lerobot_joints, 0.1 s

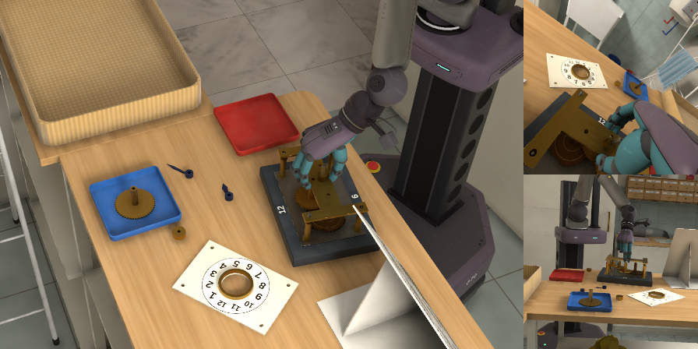R joints -1 36 24 105 -78 41 110, 569 107 107, 1 0 -100, 87 -49 0, 37, tips 15 20 124, 23 72 125, 6 72 126, -10 42 57, -22 41 51. Torso joints 694. Camera 1488 802 1363, -50 -46 -74, -71 70 4
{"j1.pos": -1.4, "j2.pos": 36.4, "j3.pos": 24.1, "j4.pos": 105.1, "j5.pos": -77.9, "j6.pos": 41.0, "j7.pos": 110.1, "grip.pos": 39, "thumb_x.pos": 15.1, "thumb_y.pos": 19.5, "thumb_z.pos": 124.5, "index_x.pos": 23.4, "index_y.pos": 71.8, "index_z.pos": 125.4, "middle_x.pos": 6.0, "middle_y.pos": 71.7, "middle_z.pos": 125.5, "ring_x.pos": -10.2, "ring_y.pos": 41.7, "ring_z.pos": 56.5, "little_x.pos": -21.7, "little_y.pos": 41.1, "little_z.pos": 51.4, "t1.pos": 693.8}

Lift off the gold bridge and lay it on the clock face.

{"j1.pos": 0.6, "j2.pos": 34.6, "j3.pos": 26.6, "j4.pos": 104.8, "j5.pos": -75.5, "j6.pos": 42.5, "j7.pos": 107.0, "grip.pos": 23, "thumb_x.pos": 17.3, "thumb_y.pos": 48.9, "thumb_z.pos": 116.3, "index_x.pos": 21.7, "index_y.pos": 57.4, "index_z.pos": 121.4, "middle_x.pos": 5.5, "middle_y.pos": 56.5, "middle_z.pos": 120.3, "ring_x.pos": -10.4, "ring_y.pos": 41.7, "ring_z.pos": 56.6, "little_x.pos": -21.1, "little_y.pos": 40.9, "little_z.pos": 51.5, "t1.pos": 694.6}
